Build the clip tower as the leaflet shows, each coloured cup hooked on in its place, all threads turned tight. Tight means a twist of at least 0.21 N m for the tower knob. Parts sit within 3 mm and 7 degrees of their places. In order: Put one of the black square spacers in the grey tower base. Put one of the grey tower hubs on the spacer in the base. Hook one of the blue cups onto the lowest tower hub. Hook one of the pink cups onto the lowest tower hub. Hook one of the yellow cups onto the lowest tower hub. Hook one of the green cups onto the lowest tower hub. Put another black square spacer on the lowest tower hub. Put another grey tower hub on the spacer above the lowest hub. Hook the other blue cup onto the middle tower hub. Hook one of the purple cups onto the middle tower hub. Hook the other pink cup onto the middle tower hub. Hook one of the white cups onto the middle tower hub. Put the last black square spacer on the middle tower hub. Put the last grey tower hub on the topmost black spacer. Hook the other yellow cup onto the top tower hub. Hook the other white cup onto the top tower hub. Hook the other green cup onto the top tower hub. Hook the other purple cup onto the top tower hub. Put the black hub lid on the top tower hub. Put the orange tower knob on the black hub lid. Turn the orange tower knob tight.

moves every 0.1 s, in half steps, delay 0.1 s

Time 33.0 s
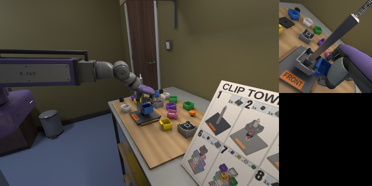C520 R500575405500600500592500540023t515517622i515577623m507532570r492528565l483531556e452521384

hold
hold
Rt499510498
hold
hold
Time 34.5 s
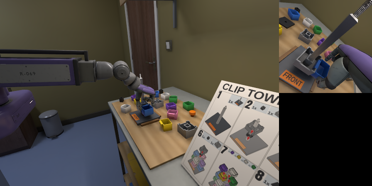C520 R500573404500600500592500540032t515511622i515584623m507532572r492528566l483531557e452520384

R553442504488526498500m499503509r500502505l500501506
R586448508479544497500r500502505l500501504
R606466517469560492500r500501503
R607490525460568488500m500501502r500501503l500501502
R589524531453570483500l500501502
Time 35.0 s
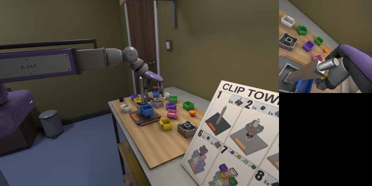C520 R514562406500599488599502515036t515510622i515585623m506536585r491531576l482532567e464510396

R571554530449570481500l500501502
R551574519453560483500l500500503
R539576506461548485500
R526560496474532490500l500500501
R515540494483520494500
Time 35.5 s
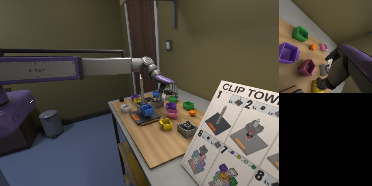C520 R531573410496589454593486466036t515510622i515585623m506536587r492532578l482532570e483527427

R505518495
R501508496
hold
hold
hold
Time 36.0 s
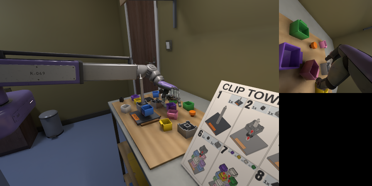C520 R533578409494585448589481459036t515510622i515585623m506536587r492532578l482532570e487535432

R498508498
R499520496
R499538496
R499548496
R498544498
R500528498t501501500i500498500
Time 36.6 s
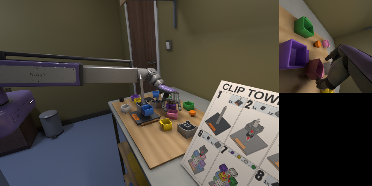C520 R533584409494585448589481459036t515510622i515585623m506536587r492532578l482532570e487540432

R498514498t501505500i500495500
Rt500508500i500492500
Rt500510500
Rt500505500i500498500
Rt500499500i500495500m500500499
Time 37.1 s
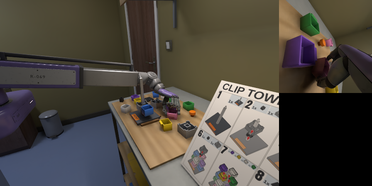C520 R533589409494585448589481459028t515515622i515579623m506536587r492532578l482532570e487544432

R500498498t501503499i501489500m500499496r500499496l501499497
Rt501508498i501486499m500498496l502499496
R500490498t502511498i501489499m500498496r500499496
R498474498t502515498i501487499m500498496r500499496l502500496
R494446501500494500500m500498496r500499496l501499496
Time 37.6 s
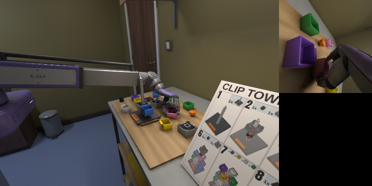C520 R533589409494585448589481459026t515514622i516575623m506535583r492531575l483531566e488544432

R488414504503480504500m500499496r500499496l501499496
R478386503505458507500m500499496r500499496l501499496
R469370496510438511500t501514498m501499496r500499496l501500497
R461378485510422511500m501499496r500499496l500500497
R455398470510410511500m500499496r500499496
